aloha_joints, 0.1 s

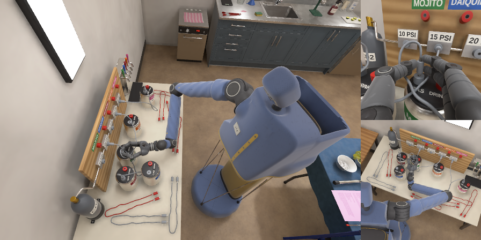R joints 38 49 -90 110 75 -33 119, 801 -277 247, 100 -7 2, -7 -100 4, 9, tips 0 -18 176, 15 11 177, -15 16 178. Torso joints 818. Base. Camera 657 349 1460, -21 -53 -82, -95 29 6
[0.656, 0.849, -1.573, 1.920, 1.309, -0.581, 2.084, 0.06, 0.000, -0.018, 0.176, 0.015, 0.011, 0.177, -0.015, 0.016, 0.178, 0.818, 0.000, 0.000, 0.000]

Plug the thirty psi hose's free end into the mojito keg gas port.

[0.625, 0.847, -1.537, 1.915, 1.287, -0.567, 2.087, 0.00, 0.000, 0.005, 0.165, 0.015, -0.007, 0.169, -0.015, -0.004, 0.170, 0.817, 0.000, 0.000, 0.000]
